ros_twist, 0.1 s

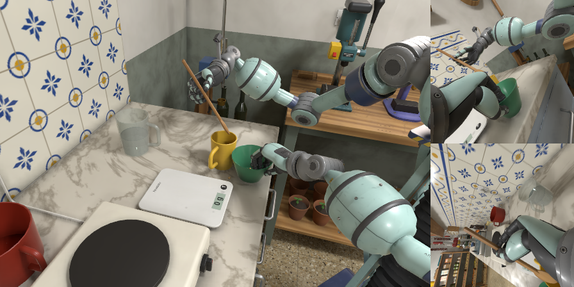R 431 -527 249, 41 91 8, 80 -32 -50, 3, tips 15 37 124, 21 55 125, 4 56 125, -12 56 122. L 315 -354 58, 3 -42 -91, -8 91 -42, 0, tips 16 -37 124, 21 -51 125, 4 -51 126, -13 -57 121. Camera 768 108 567, -43 -70 -56, -87 49 5

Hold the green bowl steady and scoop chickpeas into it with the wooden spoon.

right_twist: {linear: {x: 0.010, y: 0.040, z: -0.031}, angular: {x: -0.07, y: -0.18, z: 0.67}}
right_gripper: {position: 0.000}
right_thumb: {thumb_x: 0.000, thumb_y: 0.000, thumb_z: 0.000}
right_index: {index_x: 0.000, index_y: 0.000, index_z: 0.000}
right_middle: {middle_x: 0.000, middle_y: 0.000, middle_z: 0.000}
right_ring: {ring_x: 0.000, ring_y: 0.000, ring_z: 0.000}
left_twist: {linear: {x: 0.000, y: 0.000, z: 0.000}, angular: {x: 0.00, y: 0.00, z: 0.00}}
left_gripper: {position: 0.000}
left_thumb: {thumb_x: 0.000, thumb_y: 0.000, thumb_z: 0.000}
left_index: {index_x: 0.000, index_y: 0.000, index_z: 0.000}
left_middle: {middle_x: 0.000, middle_y: 0.000, middle_z: 0.000}
left_ring: {ring_x: 0.000, ring_y: 0.000, ring_z: 0.000}
